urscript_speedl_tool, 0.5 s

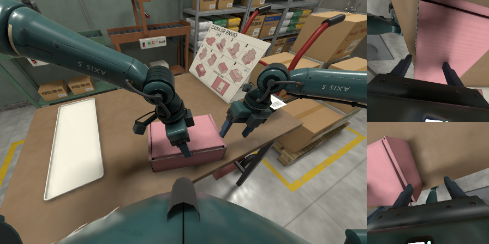R 176 372 307, -20 98 -3, 96 20 17, 80. L 4 349 256, 25 97 6, -17 -2 99, 78. Base. Head 0 46. Camera 450, 0 72 70, 100 0 0

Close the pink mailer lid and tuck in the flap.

speedl(in_tool([0.000, 0.000, 0.000, 0.00, 0.00, 0.00]), a=5) # right
rq_move(71) # right
speedl(in_tool([0.001, -0.006, 0.005, 0.00, 0.00, 0.00]), a=5) # left
rq_move(74) # left
set_base([0.000, 0.000, 0.000])
set_head([0.00, 0.00])
